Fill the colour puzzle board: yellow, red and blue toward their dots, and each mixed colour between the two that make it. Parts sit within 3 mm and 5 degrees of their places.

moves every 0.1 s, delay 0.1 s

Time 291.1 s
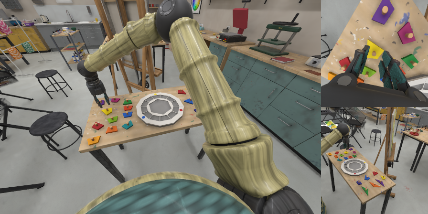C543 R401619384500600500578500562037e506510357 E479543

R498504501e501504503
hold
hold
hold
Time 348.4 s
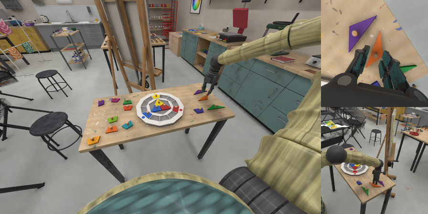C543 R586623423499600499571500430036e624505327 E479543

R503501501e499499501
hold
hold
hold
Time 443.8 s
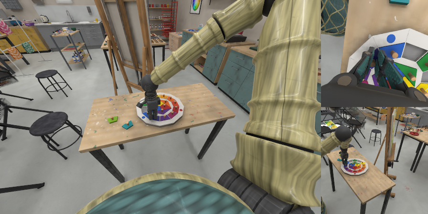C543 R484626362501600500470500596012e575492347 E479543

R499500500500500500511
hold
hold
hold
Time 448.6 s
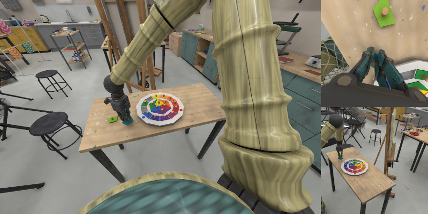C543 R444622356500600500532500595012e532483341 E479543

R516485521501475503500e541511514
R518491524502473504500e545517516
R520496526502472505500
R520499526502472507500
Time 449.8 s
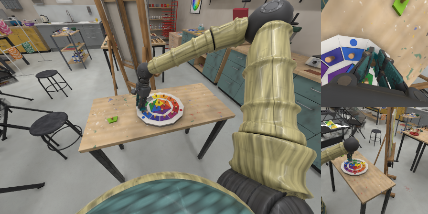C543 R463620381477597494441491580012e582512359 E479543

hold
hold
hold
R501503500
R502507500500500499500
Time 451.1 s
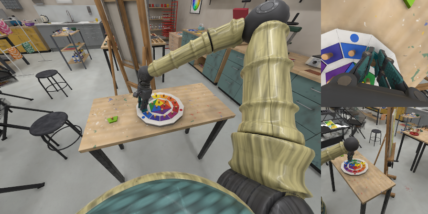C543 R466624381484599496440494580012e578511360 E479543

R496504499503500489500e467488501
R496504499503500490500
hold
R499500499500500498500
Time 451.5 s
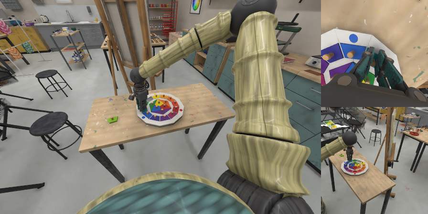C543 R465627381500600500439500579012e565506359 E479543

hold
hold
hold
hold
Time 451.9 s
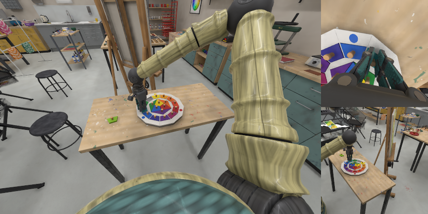C543 R464627381501600500439501579012e563505359 E479543

R499500500
hold
hold
R499500500500500500511
hold
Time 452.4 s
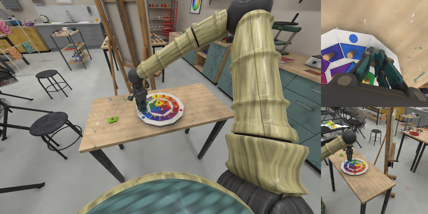C543 R464627381502600500439501579012e563505360 E479543

hold
hold
R500496499
R500491499
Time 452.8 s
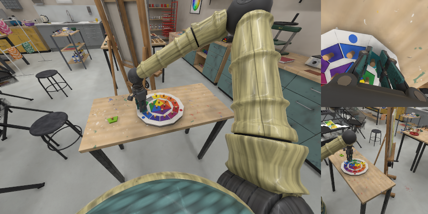C543 R464627381502600500439501579024e563505360 E479543

R497487498
R493486497500499500500
R485486494500498500512
R477486490500497500500e485495498
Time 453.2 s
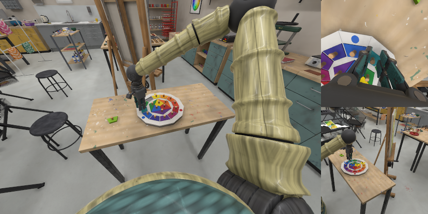C543 R463622380502600500439501579024e563503358 E479543

R467489485500496500500e475497500
R458495481500495500500e464498502
R449501478500494500500e455500503
R444505476500493501500e450504502
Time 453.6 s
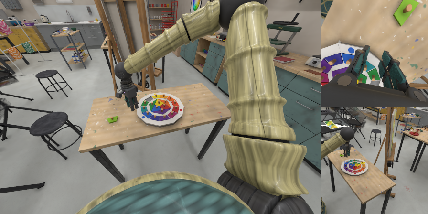C543 R449617374502600500434501575036e551501358 E479543

R446508476500493501500e451506501
R452509478500494501500e454508501
R460510482500495501500e462508501
R469510486500496501500e471508500
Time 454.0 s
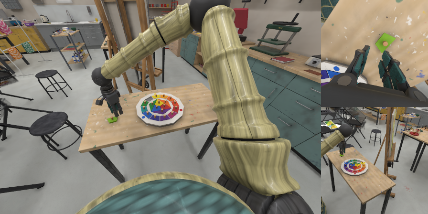C543 R426620364501600501427501568036e529503358 E479543

R478508490e480507500
R488505495500499501500e489504500
R495503498e496502500
hold
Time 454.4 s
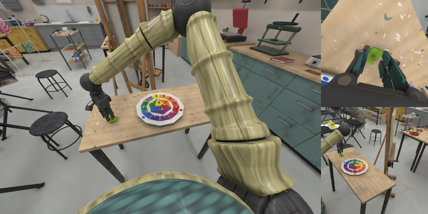C543 R416624359501600501424500565036e519506358 E479543

hold
hold
R499507500
R499514500
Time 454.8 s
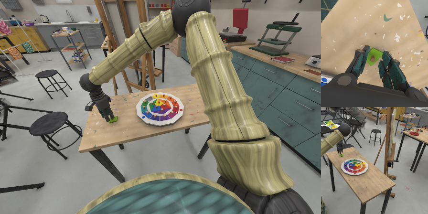C543 R415624359500600500424500565036e519506358 E479543

R500515499
R500510499
R500505500
hold
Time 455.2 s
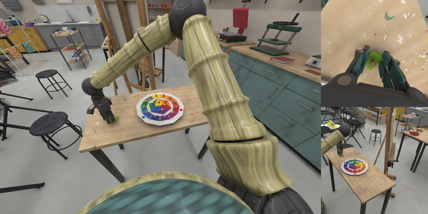C543 R415629359500600500424500565036e517508359 E479543

hold
R500500499500500500464
hold
R500500500
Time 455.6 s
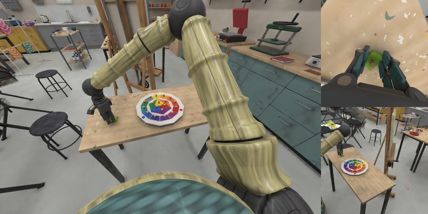C543 R415630359500600500424500565032e516509359 E479543

hold
hold
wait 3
R502492501
R505485504500499500500
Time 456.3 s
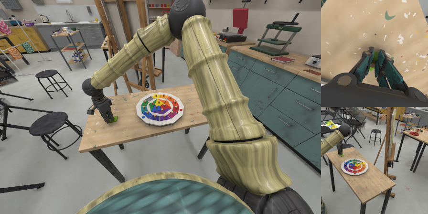C543 R415630359500600500424500565013e516509359 E479543

R510479509500498500500e519494502
R516477515500497500500e526495503
R524477521501495500500e533494502
R531478526501494500500e539495502
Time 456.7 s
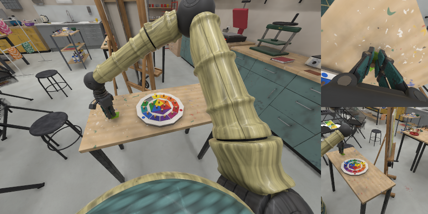C543 R420622363500600501422500563013e525506359 E479543

R537483531502494501500e544498504
R540491535502493501500e546502505
R542497536503492501500e545505504
R542500536504492502500e546506502
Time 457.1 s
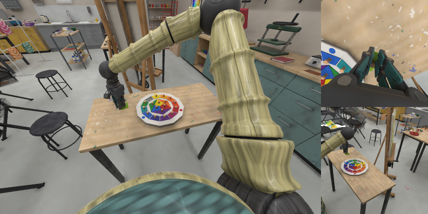C543 R435615377498600503416497555013e543505361 E479543

R542500535505492503500e547507501
R543500535506493503500e548509499
R542501535506493504500e548511498
R539500533506493504500e546511496
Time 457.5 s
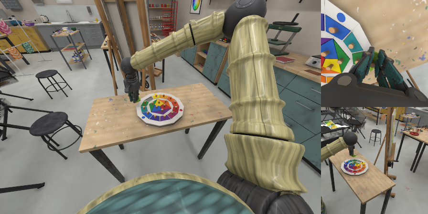C543 R454615393493599509411489544013e565509362 E479543

R533500527505494504500e539510496
R527501521504495503500e532510496
R519503515504497502500e523509497
R512506510503498502500e514507499
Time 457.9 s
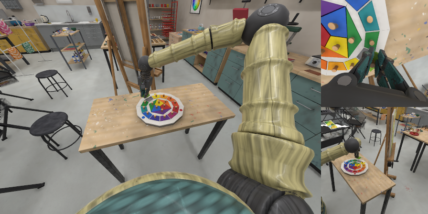C543 R469615405485598515408481534013e583514360 E479543

R506509505e506505501
R501510501
R499510500
R499509500
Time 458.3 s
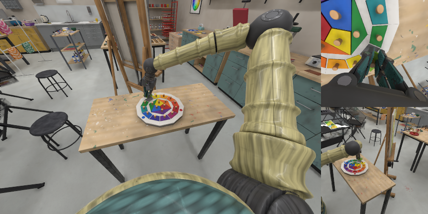C543 R472619408483597517408478531013e586517360 E479543

R500507500
R500504500
R500502499
hold
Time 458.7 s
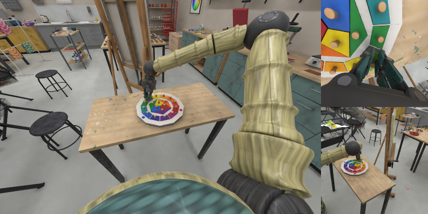C543 R472622408483597518408478531013e586518361 E479543

hold
hold
R500503498
R501506496
R503507495
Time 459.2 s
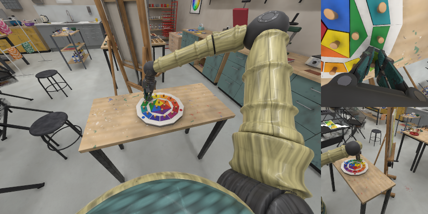C543 R472623408483597518408478532013e586518361 E479543

R503505496499500500500
R503503496499500499500
R502502497498500498500
R501501498497500497500
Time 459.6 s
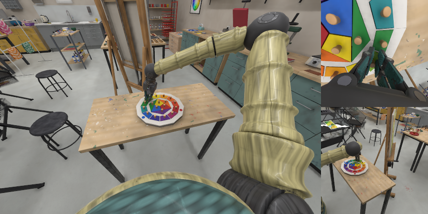C543 R474625406483597517408479532013e586518361 E479543

R500500500496500495500
R499501501494500493500
R498501501492500492500
R497502501492500492500e481506509
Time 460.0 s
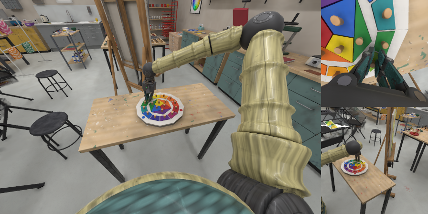C543 R474626406491599510406488533012e582518363 E479543

R497502501493500493500
R498501501496500496500
hold
R500500499500500500500
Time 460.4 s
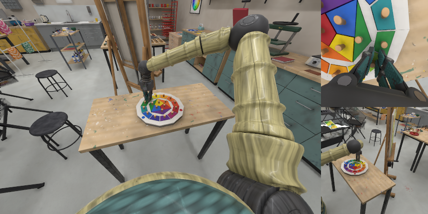C543 R473626406500600500406501533013e575520366 E479543

hold
R499500500500500500511
hold
hold
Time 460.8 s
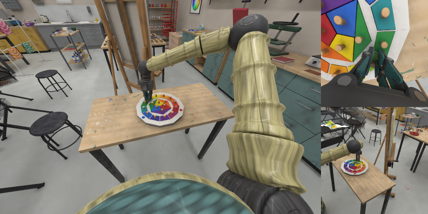C543 R473626406501600500406501533015e574520366 E479543

hold
R500499500
R500493500
R501485500
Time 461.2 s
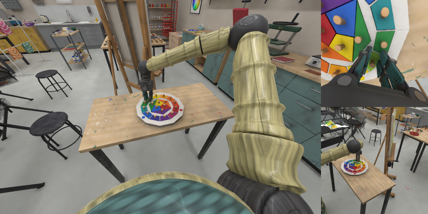C543 R473626407500600500406500533024e574520366 E479543

R503475499
R506467500500500500540
R514460500500500500540e519488487
R522455501500500500540e527488484
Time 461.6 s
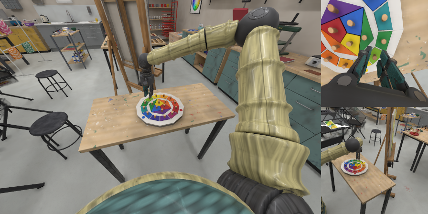C543 R475614407500600500406500533032e577515363 E479543

R532458501500500500540e532490482
R539465501499500500540e537494482
R545476501499500499534e540500482
R550483502e542505481
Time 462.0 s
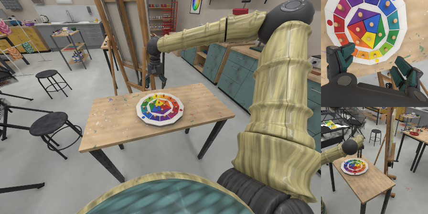C543 R490597407500600500406500533110e592512355 E479543

R552492501e543509481
R552498501e542512481
R551500502e541515481
R551501502e540517481
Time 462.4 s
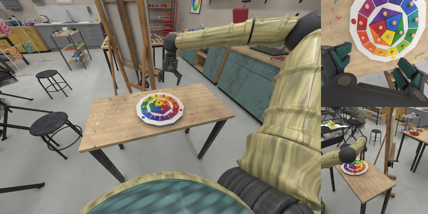C543 R513594408500600500406500533112e611515346 E479543

R552501501500500499500e539518480
R551501501e537520479
R544500501e531519481
R536500501
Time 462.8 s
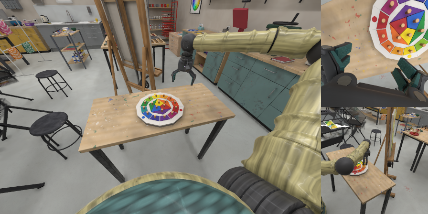C543 R535594409499600500406499533112e629524337 E479543

R527500501
R518500500
R509501500
hold
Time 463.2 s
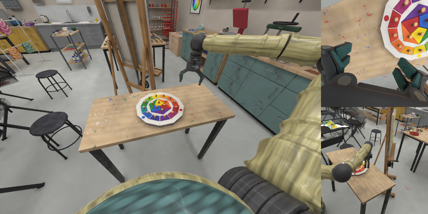C543 R546594409500600500406500533112e637529332 E479543

hold
hold
hold
hold
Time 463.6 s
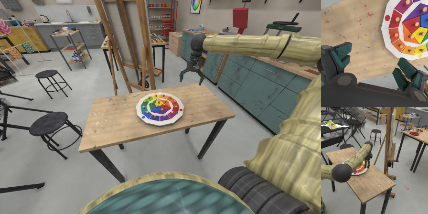C543 R546594409500600500406500533112e637529332 E479543

hold
hold
hold
hold
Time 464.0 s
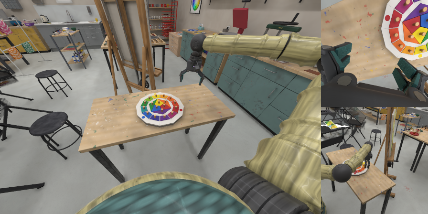C543 R546594409500600500406500533112e637529332 E479543

hold
hold
hold
hold
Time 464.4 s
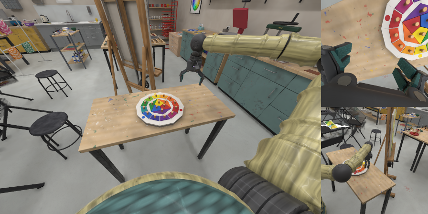C543 R546594409500600500406500533112e637529332 E479543

done
